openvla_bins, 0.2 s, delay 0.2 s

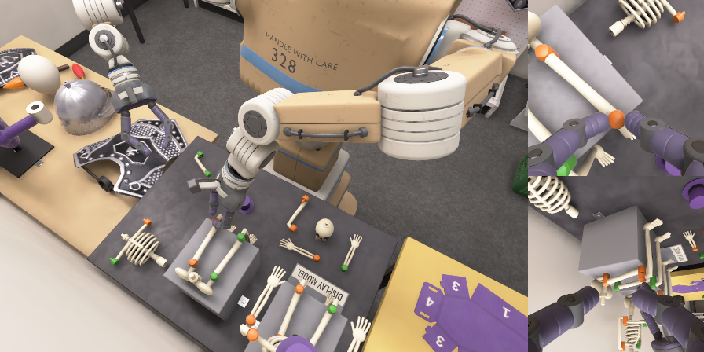R -250 -67 717, 34 92 20, 90 -38 23, 26, tips 0 -22 146, 0 21 146. L -108 89 687, -38 58 72, -33 -81 48, 12, tips 0 15 146, 0 -13 147. Base. Camera 832, 0 -51 -86

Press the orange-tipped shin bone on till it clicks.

128 128 128 128 128 128 52 128 128 128 128 128 128 128 129 129 128 128 128 0 128 126 128 128 131 128 128 128 128
